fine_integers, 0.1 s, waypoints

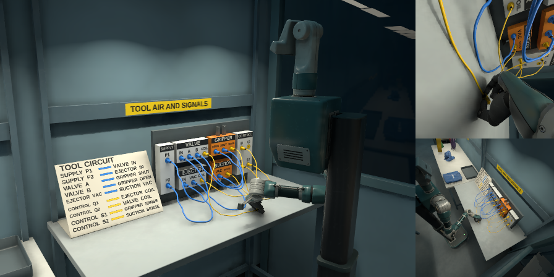R 340 -291 0, -21 -52 -83, 90 -43 5, 6, tips 17 31 106, 18 60 108, 7 44 74, -10 41 66, -21 39 59. Base. Camera -340 1050 661, 58 -79 -21, -81 -59 1
33958,-29099,-9,23081,14257,-6662,633,1663,3080,10605,1804,6035,10767,655,4389,7416,-956,4058,6617,-2120,3872,5921,0,0,0

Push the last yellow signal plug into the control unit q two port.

33907,-29103,-78,23080,14249,-6671,0,1786,3525,10606,1920,5412,10772,653,4392,7429,-964,4067,6537,-2095,3874,5922,6,-2,1
